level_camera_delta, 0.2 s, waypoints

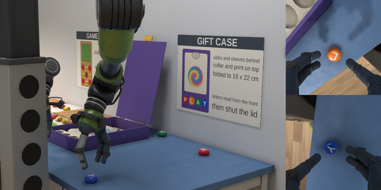R -142 391 1253, 0 100 1, 58 -1 82, 50, tips 0 -34 146, 12 33 147, -12 33 147. L -355 390 1546, 0 100 0, -18 0 -98, 51, tips 0 34 145, 12 -33 147, -12 -33 146. Base. Camera 454, 0 16 99, 100 0 0

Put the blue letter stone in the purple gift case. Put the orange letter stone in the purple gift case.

R499510495499499500501t500500500i500500500m500500500 L497510495499505500499t500500500i500500499m500500500 B500500500
